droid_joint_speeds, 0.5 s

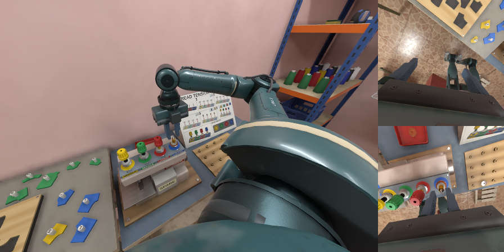R joints 92 74 -79 123 98 -100 70, 359 -310 1028, -1 0 -100, -35 -94 0, 24. L joints -6 114 25 123 120 -91 40, 323 329 1112, 0 0 -100, 0 -100 0, 110. Torso joints 398. Base. Head -51 37. Camera 84 -68 1340, 50 -62 -60, -78 -63 0

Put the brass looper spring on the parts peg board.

[-0.09, 0.02, -0.04, 0.02, -0.09, 0.09, -0.02, 0.78, 0.00, 0.00, 0.00, 0.00, 0.00, 0.00, 0.00, 0.00, 0.000, 0.000, 0.000, 0.000, 0.00, 0.00]
